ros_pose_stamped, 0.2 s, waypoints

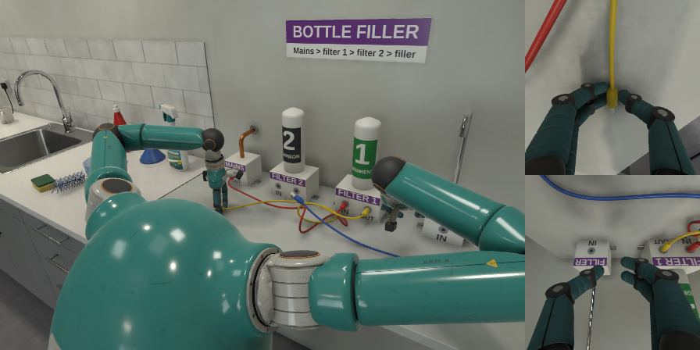R 490 -300 137, 69 -6 -72, 2 100 -6, 23, tips 0 -21 146, 12 20 147, -12 20 147. L 419 255 17, 0 0 -100, -85 -53 0, 13, tips 0 16 146, 12 -14 147, -12 -15 147. Base. Camera -294 -436 628, 72 52 -46, 56 -83 -6
right_pose: {position: {x: 0.4902, y: -0.3001, z: 0.1369}, orientation: {x: 0.000, y: 0.928, z: -0.033, w: 0.370}}
right_gripper: {position: 0.0231}
right_thumb: {thumb_x: 0.0000, thumb_y: -0.0206, thumb_z: 0.1456}
right_index: {index_x: 0.0115, index_y: 0.0195, index_z: 0.1466}
right_middle: {middle_x: -0.0115, middle_y: 0.0196, middle_z: 0.1466}
left_pose: {position: {x: 0.4186, y: 0.2549, z: 0.0171}, orientation: {x: -0.873, y: 0.487, z: 0.002, w: 0.000}}
left_gripper: {position: 0.0135}
left_thumb: {thumb_x: 0.0000, thumb_y: 0.0160, thumb_z: 0.1459}
left_index: {index_x: 0.0115, index_y: -0.0143, index_z: 0.1469}
left_middle: {middle_x: -0.0115, middle_y: -0.0150, middle_z: 0.1471}
base: {forward: 0.0000, left: 0.0000, turn_left: 0.000}

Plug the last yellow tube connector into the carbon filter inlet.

right_pose: {position: {x: 0.4905, y: -0.3001, z: 0.1365}, orientation: {x: 0.000, y: 0.928, z: -0.033, w: 0.370}}
right_thumb: {thumb_x: 0.0000, thumb_y: -0.0209, thumb_z: 0.1450}
right_index: {index_x: 0.0115, index_y: 0.0202, index_z: 0.1464}
right_middle: {middle_x: -0.0115, middle_y: 0.0195, middle_z: 0.1466}
left_pose: {position: {x: 0.4184, y: 0.2551, z: 0.0151}, orientation: {x: -0.874, y: 0.487, z: 0.002, w: 0.000}}
left_gripper: {position: 0.0000}
left_thumb: {thumb_x: 0.0000, thumb_y: 0.0151, thumb_z: 0.1458}
left_index: {index_x: 0.0115, index_y: -0.0083, index_z: 0.1469}
left_middle: {middle_x: -0.0115, middle_y: -0.0142, middle_z: 0.1470}
base: {forward: 0.0001, left: 0.0000, turn_left: 0.000}
